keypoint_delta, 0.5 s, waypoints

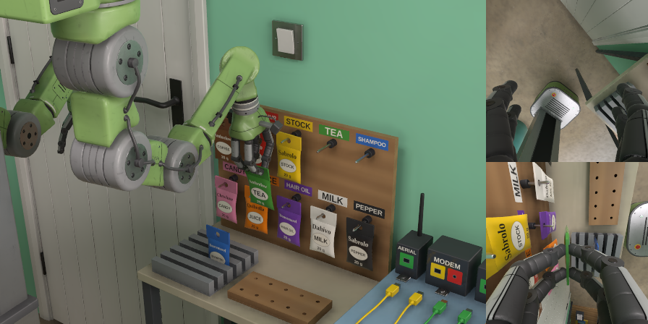R 8 732 1614, 12 98 16, -60 20 -77, 0, tips 18 -7 146, 18 8 146, -18 8 146, -18 -7 146. L -398 745 1802, 0 100 0, 99 0 11, 126, tips 18 74 147, 18 -74 147, -18 -74 147, -18 74 147. Base. Camera 1011, -1 41 91, 100 3 0

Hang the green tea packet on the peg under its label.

R601440435520488525522494526t500509495i500486493m500487494r500513494 L500500500 B500500500
